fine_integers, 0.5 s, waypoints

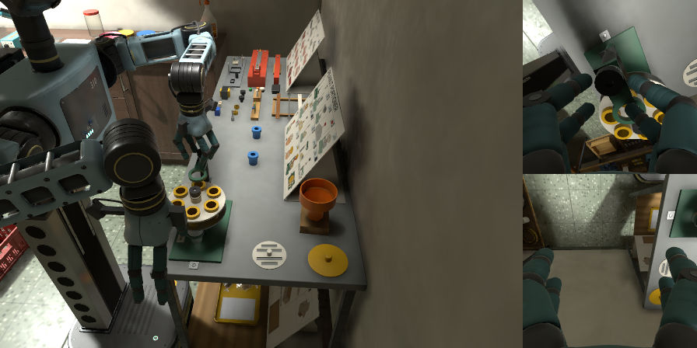R 404 -401 1147, 0 0 -100, 0 100 0, 112, tips 19 -66 131, 19 66 131, -19 66 131, -19 -66 131. L 374 -4 1067, -1 1 -100, 88 -47 -1, 35, tips 18 26 131, 19 -26 131, -19 -25 131, -19 26 131. Base. Camera 588 -749 1631, -5 77 -64, 100 6 0
40388,-40086,114707,44,31415,7,11170,1859,-6591,13113,1857,6580,13117,-1857,6579,13117,-1857,-6577,13118,37405,-388,106670,-26800,-16167,146,3550,1831,2585,13072,1857,-2584,13104,-1857,-2534,13090,-1857,2559,13083,0,0,0

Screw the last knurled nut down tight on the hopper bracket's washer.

40380,-40085,114720,43,31416,10,11170,1859,-6583,13117,1857,6567,13123,-1857,6567,13123,-1857,-6567,13123,38618,-538,106684,-19531,-24533,123,2443,1831,2380,13073,1857,-2181,13105,-1857,-2232,13090,-1857,2278,13083,-4,3,2
